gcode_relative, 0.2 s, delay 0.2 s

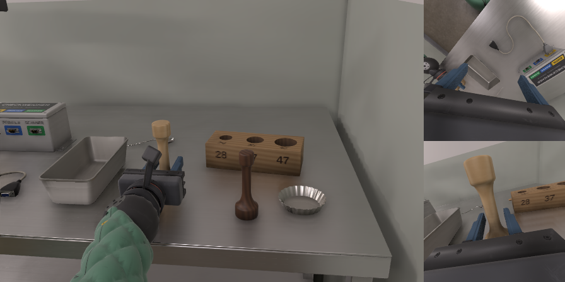R 846 136 57, 59 81 3, 81 -59 0, 40. L 573 289 280, 0 0 -100, 0 100 0, 110. Camera 621 -559 396, 39 84 -38, 90 -44 -4

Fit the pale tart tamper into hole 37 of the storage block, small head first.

T1 G91 G1 X0.0 Y0.0 Z0.0 A0.0 B0.0 C0.0 S4.4
